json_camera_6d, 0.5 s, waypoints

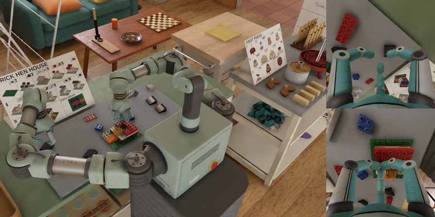R -199 52 1525, -3 73 69, 20 67 -71, 0, tips 0 -9 132, 8 3 132, -5 4 133. L -501 138 1354, -5 76 65, -95 16 -26, 32, tips 0 24 132, 21 -12 132, -20 -12 132. Base. Camera 1965, 6 -76 -65
{"right": {"position": [-0.199, 0.052, 1.525], "rotation": [0.978, -0.123, 0.166, 0.205, 0.675, -0.709], "gripper": 0.000, "thumb": [0.000, -0.009, 0.132], "index": [0.008, 0.003, 0.132], "middle": [-0.005, 0.004, 0.133]}, "left": {"position": [-0.501, 0.138, 1.354], "rotation": [0.308, 0.634, -0.709, -0.950, 0.165, -0.265], "gripper": 0.032, "thumb": [0.000, 0.024, 0.132], "index": [0.021, -0.012, 0.132], "middle": [-0.020, -0.012, 0.132]}, "base": [0.000, 0.000, 0.000]}

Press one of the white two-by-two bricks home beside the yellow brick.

{"right": {"position": [-0.196, 0.031, 1.534], "rotation": [0.989, -0.082, 0.119, 0.143, 0.673, -0.726], "gripper": 0.024, "thumb": [0.000, -0.023, 0.133], "index": [0.020, 0.010, 0.132], "middle": [-0.019, 0.013, 0.133]}, "left": {"position": [-0.501, 0.138, 1.355], "rotation": [0.307, 0.633, -0.710, -0.950, 0.164, -0.265], "gripper": 0.032, "thumb": [0.000, 0.024, 0.132], "index": [0.020, -0.012, 0.133], "middle": [-0.020, -0.012, 0.132]}, "base": [0.000, 0.000, 0.000]}
